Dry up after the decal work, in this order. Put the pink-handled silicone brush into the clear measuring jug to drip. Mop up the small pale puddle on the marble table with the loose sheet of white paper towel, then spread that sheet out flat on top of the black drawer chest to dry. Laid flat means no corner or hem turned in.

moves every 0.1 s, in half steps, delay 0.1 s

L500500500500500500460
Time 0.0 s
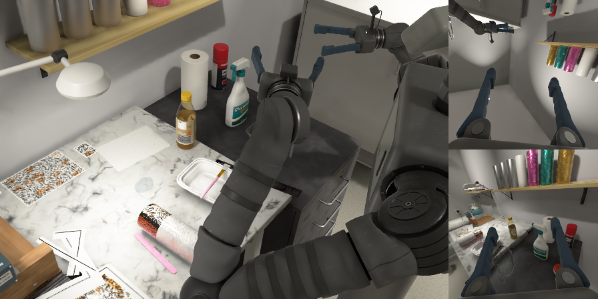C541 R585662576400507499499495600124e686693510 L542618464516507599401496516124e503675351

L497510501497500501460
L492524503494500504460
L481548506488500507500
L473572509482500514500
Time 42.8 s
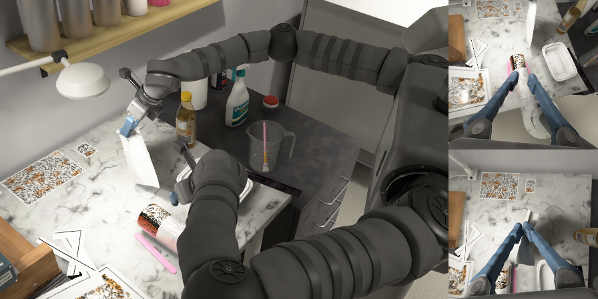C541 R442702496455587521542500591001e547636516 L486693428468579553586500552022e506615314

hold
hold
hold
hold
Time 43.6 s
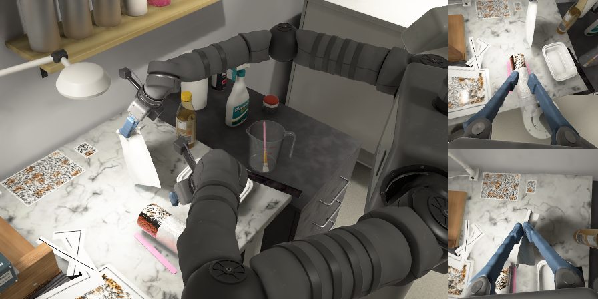C541 R442702496453586521541500591001e547636517 L486693428468579553586500552022e506615314

R502492481505484513500
R502492477506480516500
R502492477505478518500
R503494475505478518500
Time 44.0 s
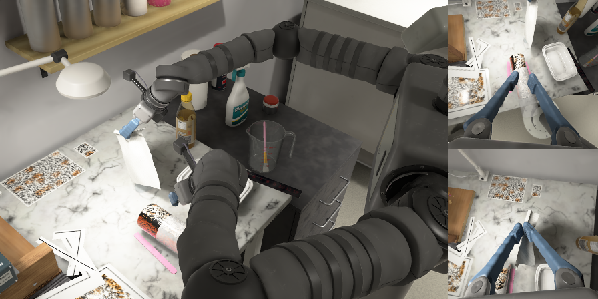C541 R442701492444581518530500595001e551637522 L485693428468579553586500552022e506615314

R503504479505480518500
R503516484504482515500
R507530499503488508500
R511540514501492503500
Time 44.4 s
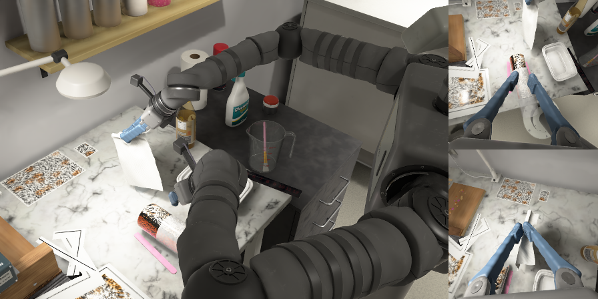C541 R443702489435575513520500598001e554640526 L486693428468579553586500552022e506615314

R517544528500496496500
R524544538499498493500
R526544542498500490500
R527544544498500490500
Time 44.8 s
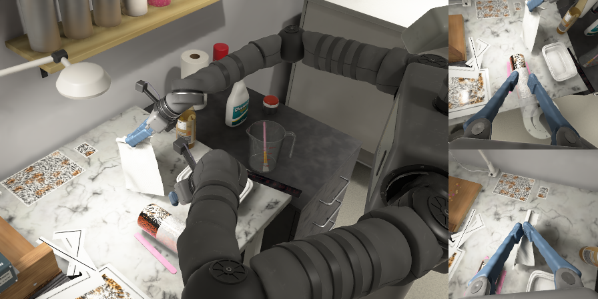C541 R446710495438577512519500598001e557644530 L486693428468579553586500552022e506615314

R526544544498500490500
R526544544
R524546543499500493500
R524548543499500493500
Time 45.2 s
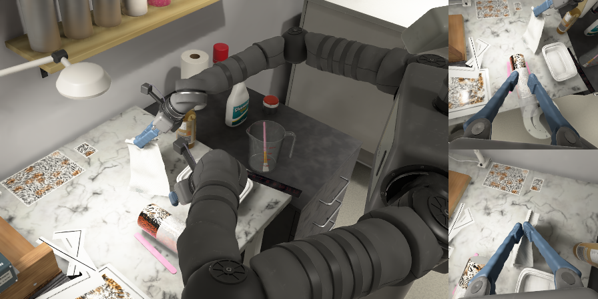C541 R450717502441580511519500598001e561647533 L486693428468579553586500552022e506615314

R522548542497500492500
R523550540498500490500
R524550538
R522550537499500493500
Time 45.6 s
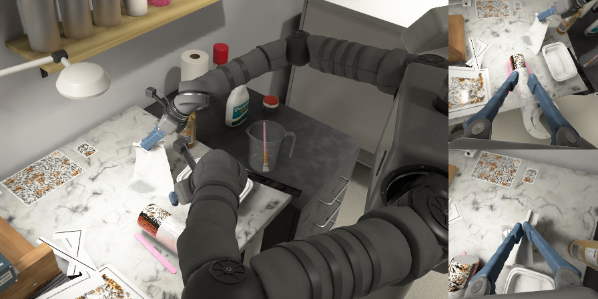C541 R454724508445583510519500598001e563649535 L486693428468579553586500552022e506615314

R522552537499500493500
R521552535499500493500
R519552534499500493500
R518552531
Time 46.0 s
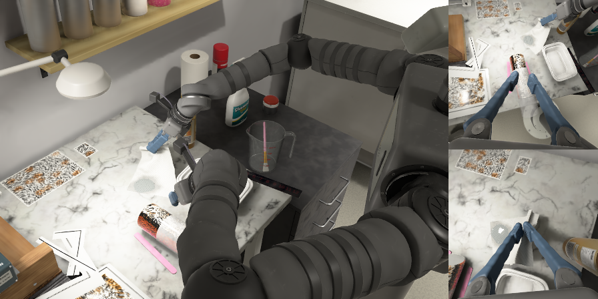C541 R457732513448585510519500598001e565653536 L486693428468579553586500552022e506615314

R516546528498502495500
R512540521
R510530516500500496500
R506522510
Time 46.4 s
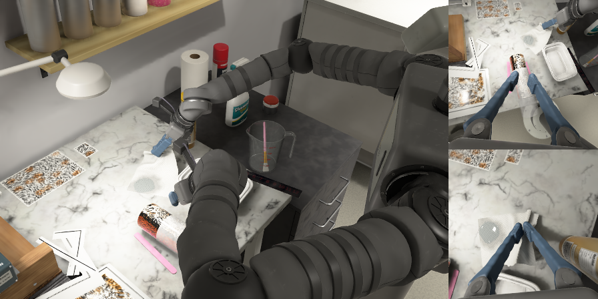C541 R460740518450586510519500598001e567657537 L485693428468579553586500552022e506615314

R504512506
hold
hold
hold
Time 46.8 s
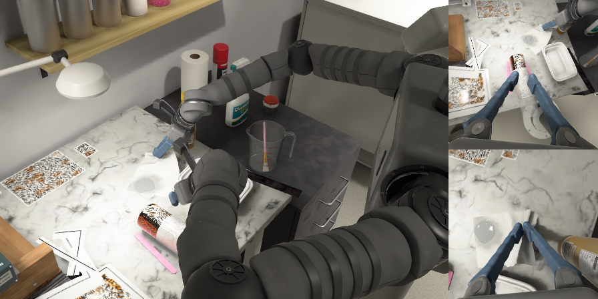C541 R460742519451587510519500598001e567657537 L486693428468579553586500552022e506615314

hold
hold
hold
hold
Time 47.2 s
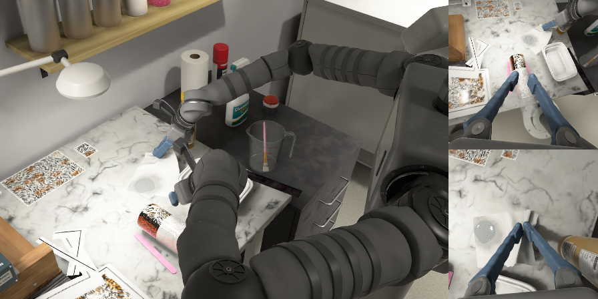C541 R460742519451587510519500598001e567657537 L486693428468579553586500552022e506615314

hold
hold
hold
R497494496
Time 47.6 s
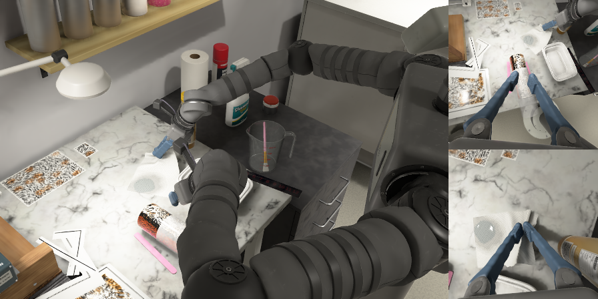C541 R460742519451587510519500598001e567657537 L486693428468579553586500552022e506615314

R495486491499500502500
R492474485501500503500
R488464479500500504500
R484454472502500505500
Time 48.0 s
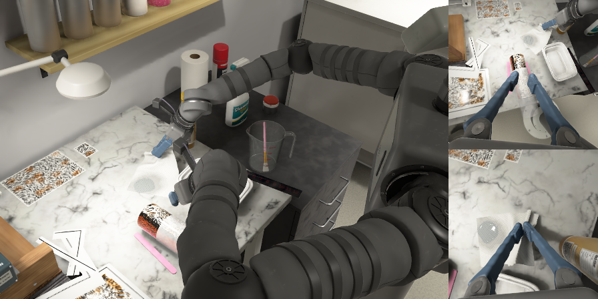C541 R459739517450586510519500598001e567656537 L486693428468579553586500552022e506615314

R481448466501500507500
R479446461501500507500
R478448458501500507500
R476448457501500507500
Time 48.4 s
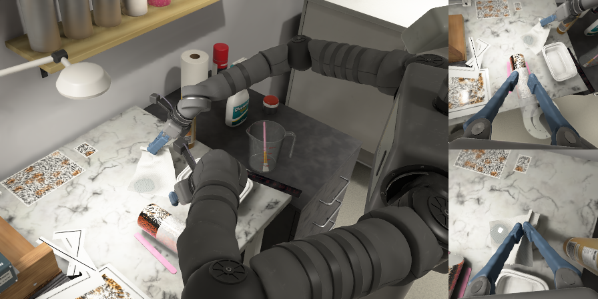C541 R456730511447584510519500598001e565653536 L486693428468579553586500552022e506615314

R476450457501500507500
R476450457501500507500
R474450456503500508500
R477448456503500508500e479472483
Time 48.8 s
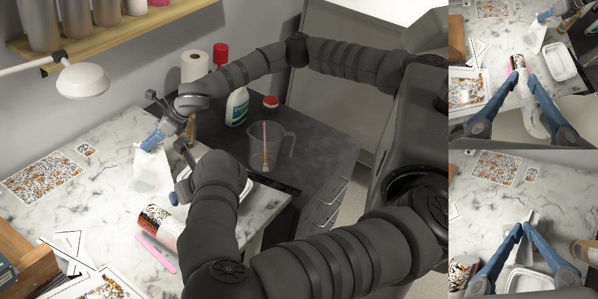C541 R452722504443582511519500598001e562650534 L486693428468579553586500552022e506615314

R480448455503500508500
R483446456501500507500
R486446460501500507500
R489442463501500507500
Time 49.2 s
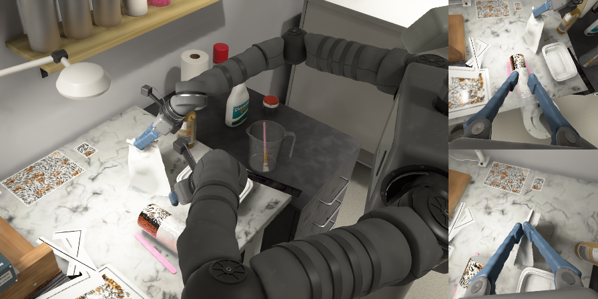C541 R449714498440579512519500598001e559646532 L486693428468579553586500552022e506615314

R490440466
R487438476500502504500
R484440483
R480454490501504503500
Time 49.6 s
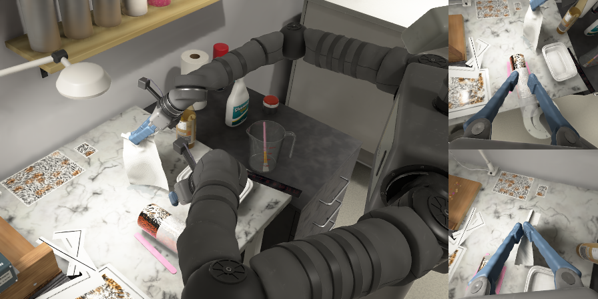C541 R447704493438577512519500598001e557642530 L486693428468579553586500552022e506615314

R475466497501506503500
R470482501500508500500
R468490507500510500500
R468494507500510500500
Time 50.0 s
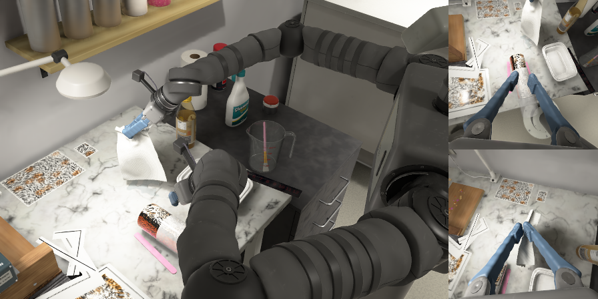C541 R443699492437577514522500597001e555639527 L486693428468579553586500552022e506615314

R472496507
R478496505500506500500
R482498505
hold
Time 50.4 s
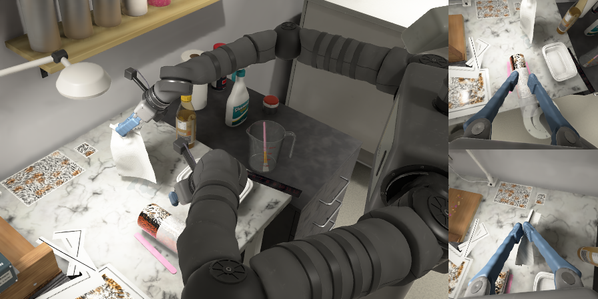C541 R438698493438577517527500596001e551638522 L486693428468579553586500552022e506615314

hold
hold
hold
hold
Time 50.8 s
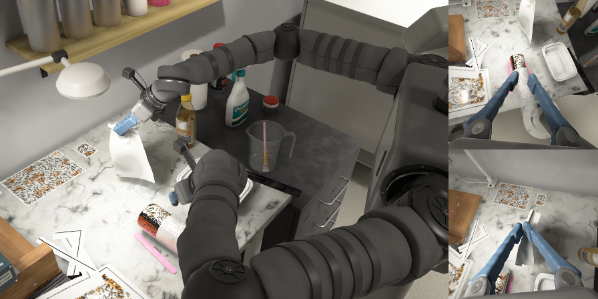C541 R438698493438577517527500596001e551639522 L485693428468579553586500552022e506615314

hold
hold
hold
hold
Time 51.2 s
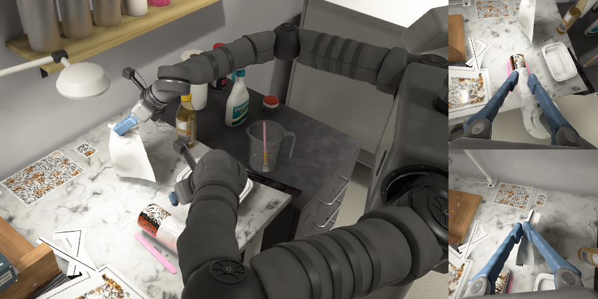C541 R438698493438577517527500596001e551639522 L485693428468579553586500552022e506615314

hold
hold
hold
hold
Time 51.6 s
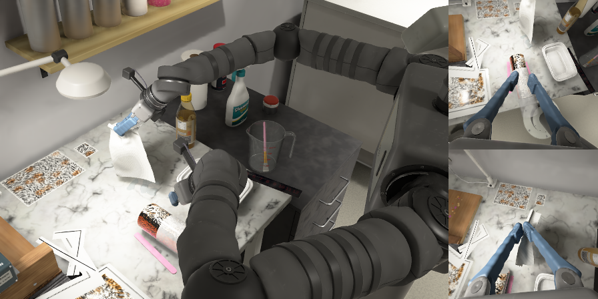C541 R438698493438577517527500596001e551639522 L486693428468579553586500552022e506615314

hold
hold
hold
hold
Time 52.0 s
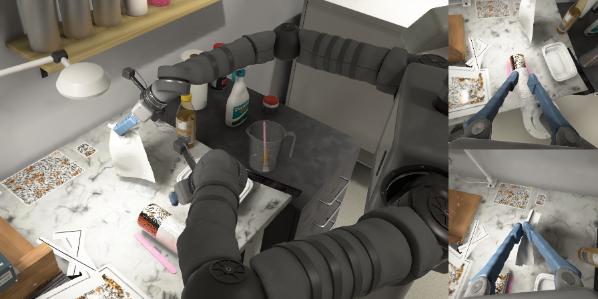C541 R438698493438577517527500596001e551639522 L485693428468579553586500552022e506615314

hold
hold
hold
hold
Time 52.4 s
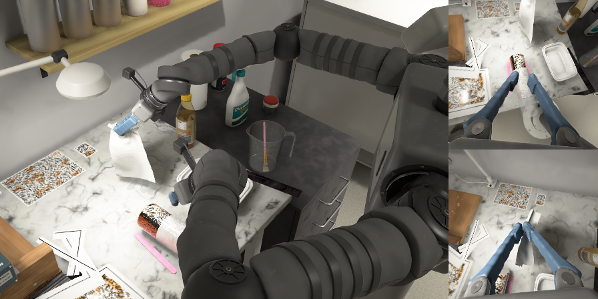C541 R438698493438577517527500596001e551639522 L485693428468579553586500552022e506615314

hold
hold
hold
R498500499500502500500
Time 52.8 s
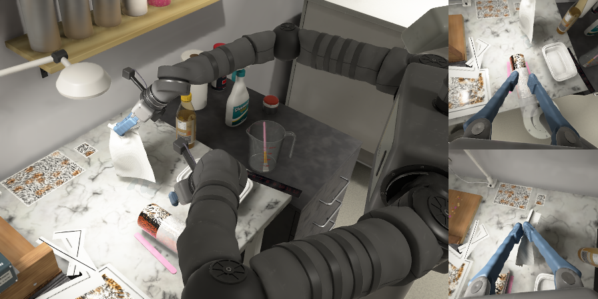C541 R438698493438577517527500596001e551639522 L486693428468579553586500552022e506615314

R495500496
R492502494
R489504490
R486506489
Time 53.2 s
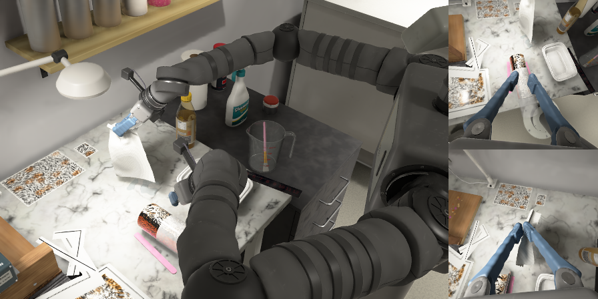C541 R437699492439577518528500596001e550639520 L486693428468579553586500552022e506615314

R485506486500502500500
R485508486
R486512489
R488526492
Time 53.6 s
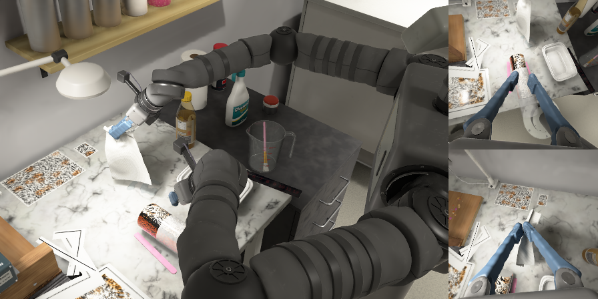C541 R434700490439577518529500596001e548640517 L486693428468579553586500552022e506615314

R496538500
R508544515501502498500
R521544530500502496500
R528544543498502495500
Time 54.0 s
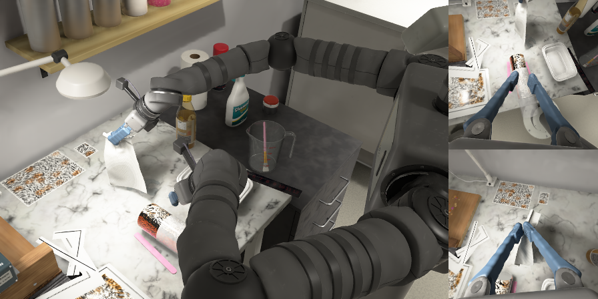C541 R435706492440577519529499596001e548643517 L485693428468579553586500552022e506615314

R531544546497500492500
R531544546497500492500
R531544546497500492500
R532548544497500492500
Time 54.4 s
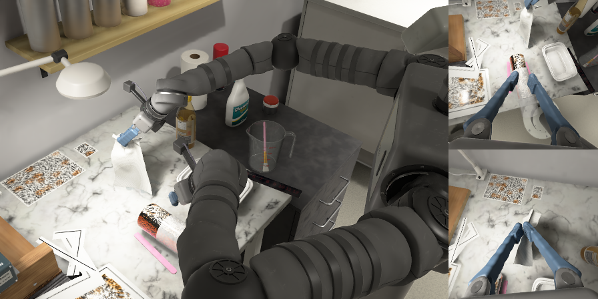C541 R439712498442580518529500596001e551645521 L485693428468579553586500552022e506615314

R530550543497500492500
R529550541
R528552543498500495500
R527552540497500492500
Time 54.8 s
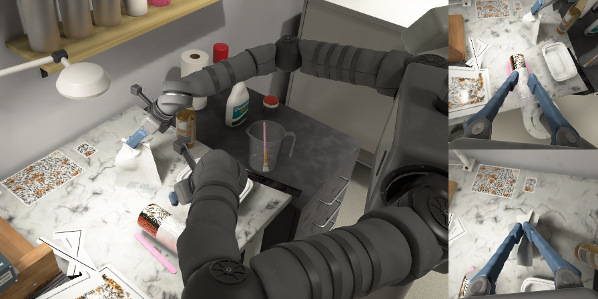C541 R444720505446582517529500596001e554649525 L485693428468579553586500552022e506615314

R527552540
R526554537497500492500
R525556539
R523556536498500495500
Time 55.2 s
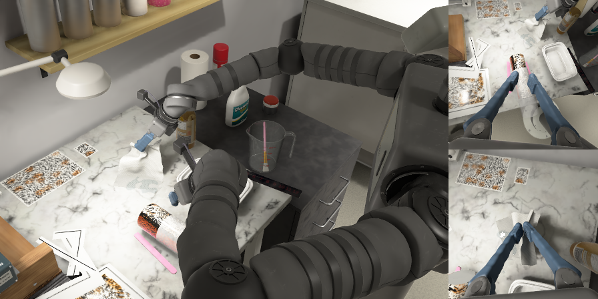C541 R449730513449585515529500596001e558654529 L486693428468579553586500552022e506615314

R522556533498500495500
R518550527
R517544524500500496500
R512532517
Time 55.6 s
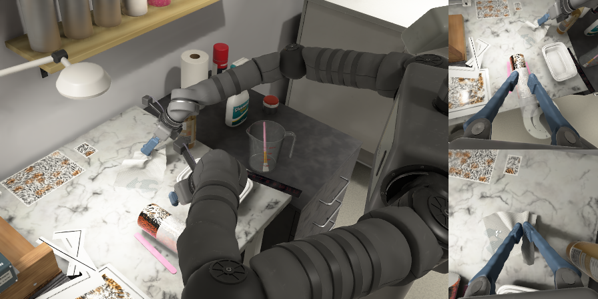C541 R452738517451586515529500596001e560657530 L486693428468579553586500552022e506615314

R507522512
R505514507
hold
hold
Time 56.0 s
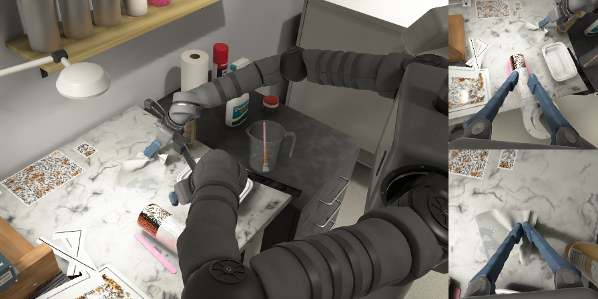C541 R453742519452586515529500596001e561659530 L486693428468579553586500552022e506615314

hold
hold
hold
hold
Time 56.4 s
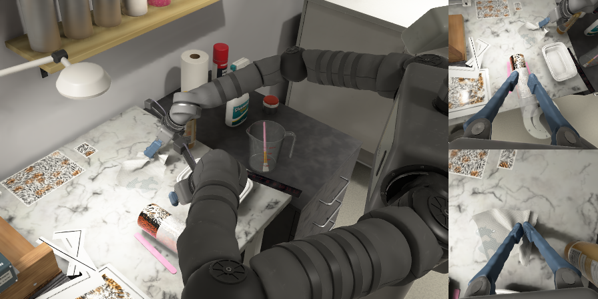C541 R453742519452586515529500596001e561659530 L486693428468579553586500552022e506615314

hold
hold
hold
hold
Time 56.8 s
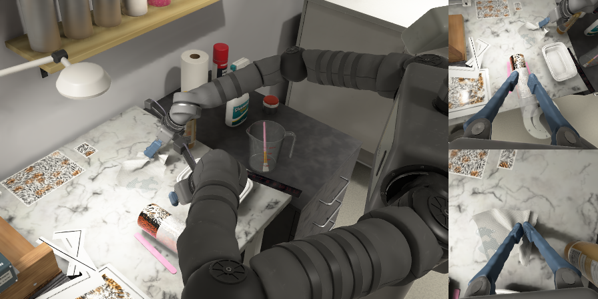C541 R453742519452586515529500596001e561659530 L486693428468579553586500552022e506615314

hold
hold
hold
hold
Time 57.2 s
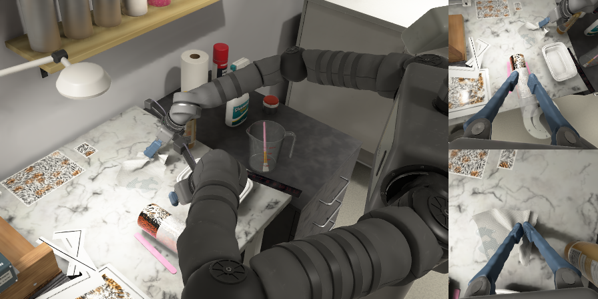C541 R453742519452586515529500596001e561659530 L486693428468579553586500552022e506615314

hold
hold
hold
hold
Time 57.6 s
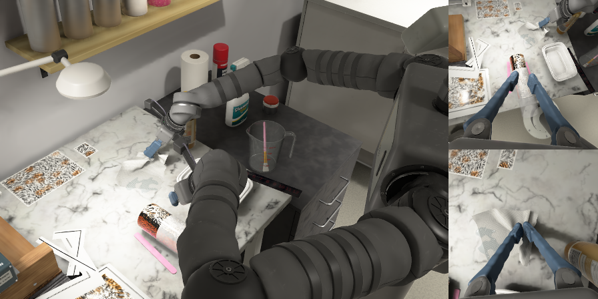C541 R453742519452586515529500596001e561659530 L486693428468579553586500552022e506615314

hold
hold
hold
hold
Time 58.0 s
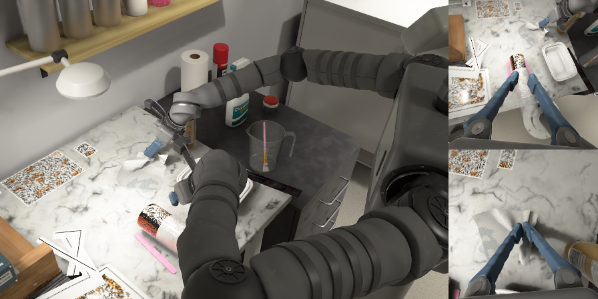C541 R453742519452586515529500596001e561659530 L486693428468579553586500552022e506615314

hold
hold
R498492499
R498484499501500503500
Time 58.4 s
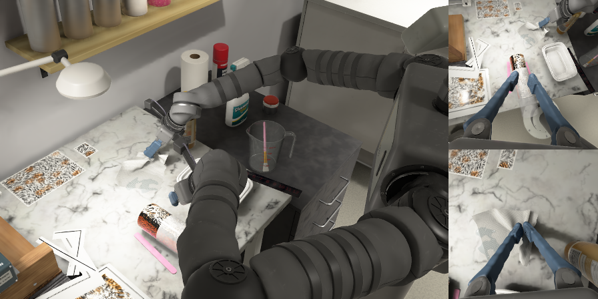C541 R453742519452586515529500596001e561659530 L486693428468579553586500552022e506615314

R496470498502500505500
R497460496501500507500
R495450491502498510500
R494446486504498511500e508472520
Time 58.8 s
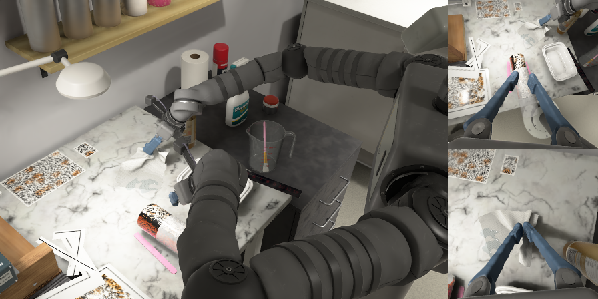C541 R453737519450585515529500596001e562658531 L486693428468579553586500552022e506615314

R492444480503498512500e504470515
R489444472504498511500e500472509
R490448466502498510500
R487448463502498510500
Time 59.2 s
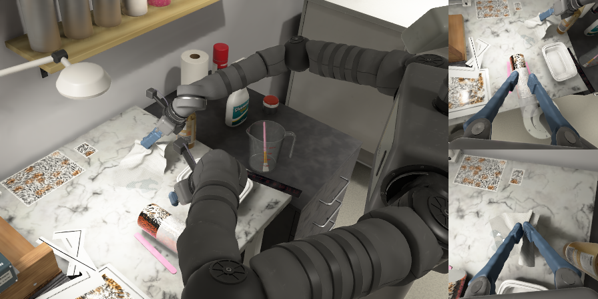C541 R451728515444581516528500596001e563653534 L485693428468579553586500552022e506615314

R486452460502498510500
R485454457502498510500
R484456455503498508500
R484458455503498508500
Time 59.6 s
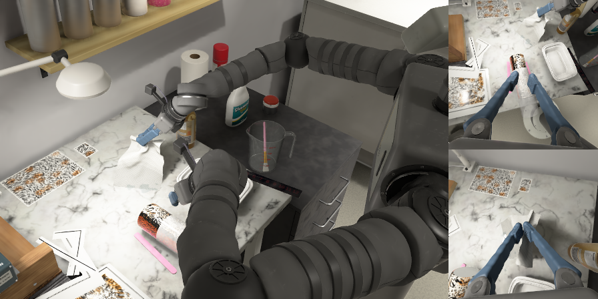C541 R449719508439577517526500596001e562650534 L486693428468579553586500552022e506615314

R484456455502498510500
R485454457504498511500
R488450461502500510500
R488450465503498508500
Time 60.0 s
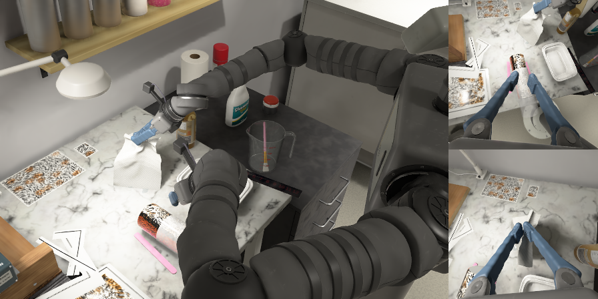C541 R447712501435574517525500597001e559647532 L486693428468579553586500552022e506615314

R490446471
R490446475501498503500
R491450473
R491460473
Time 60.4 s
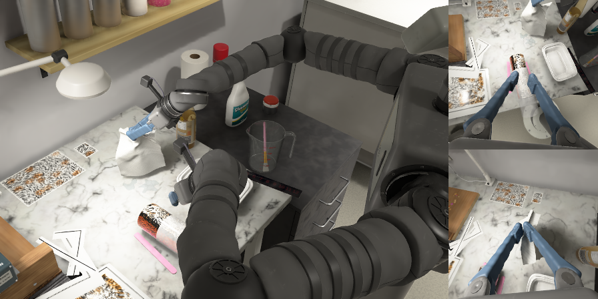C541 R445703496433572517525500597001e558643530 L486693428468579553586500552022e506615314

R489472472
R489482472501502503500
R492492471
R491494473501504503500
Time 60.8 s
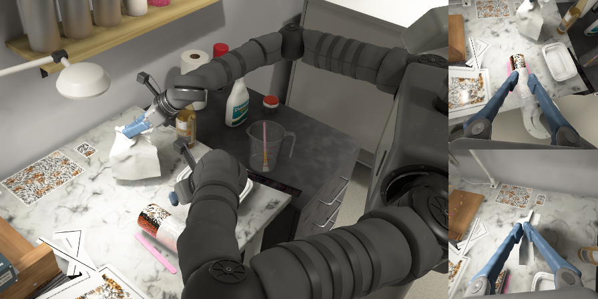C541 R443699492432572517525500597001e556642528 L485693428468579553586500552022e506615314

R493498474e482486478
R492498471500504500500e481480475
R491498473e481478475
R492498471499504502500e481480475
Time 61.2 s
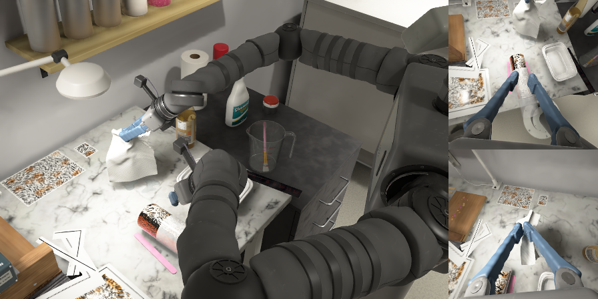C541 R442699488432571519527500596001e553640525 L486693428468579553586500552022e506615314

R493498474e483480476
R493498472501502503500e483480476
R493498474502502501500e484480474
R491498473e483482472
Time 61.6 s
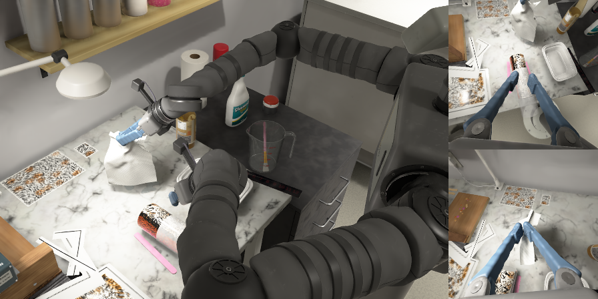C541 R441699483432570520528500596001e550637521 L486693428468579553586500552022e506615314

R491498473500504500500
R491498473
R493500474499504502500
R493498477e487488476
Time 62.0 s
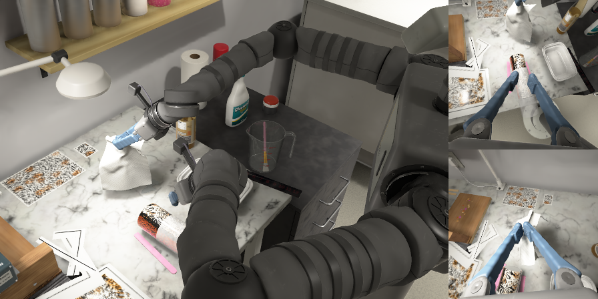C541 R439698479432570521530500596001e547635517 L485693428468579553586500552022e506615314

R495500482e490482480
R495498487e491478482
hold
hold
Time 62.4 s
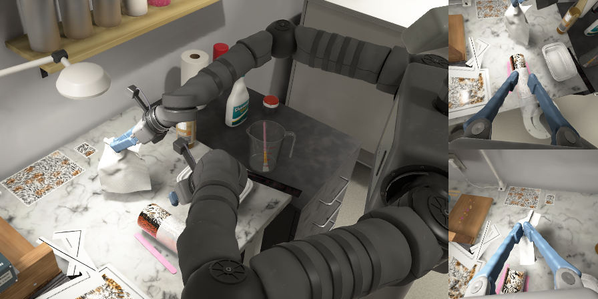C541 R438698476432570522531500595001e545632513 L486693428468579553586500552022e506615314

hold
R501500498
hold
hold
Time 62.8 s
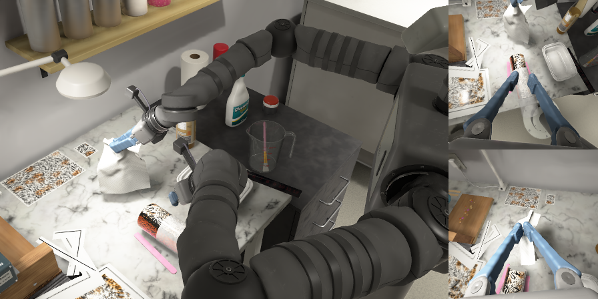C541 R438698475432570522531500595001e545632513 L486693428468579553586500552022e506615314

hold
hold
hold
hold
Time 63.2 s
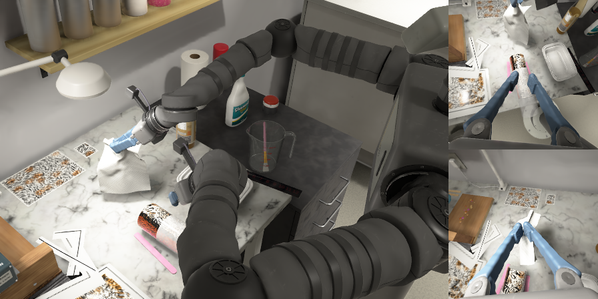C541 R438698475432570522531500595001e545632513 L486693428468579553586500552022e506615314

hold
hold
hold
hold
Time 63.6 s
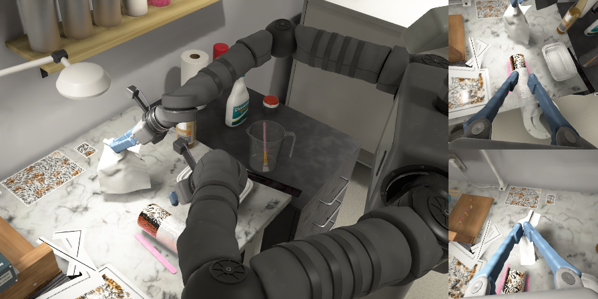C541 R438698475432570522531500595001e545632513 L485693428468579553586500552022e506615314

R500502500502502501500
R501502498
R504506495
R506508492500504500500
